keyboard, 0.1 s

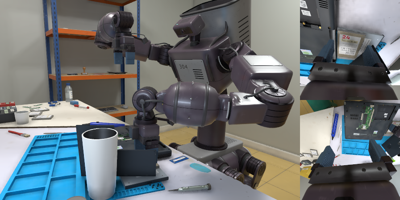R -114 -1 945, 0 100 0, 58 0 -81, 94. L -12 282 620, -1 100 0, 38 0 -92, 80. Camera 334, 0 18 98, 100 -1 0

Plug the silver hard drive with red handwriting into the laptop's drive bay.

L> a1 f5
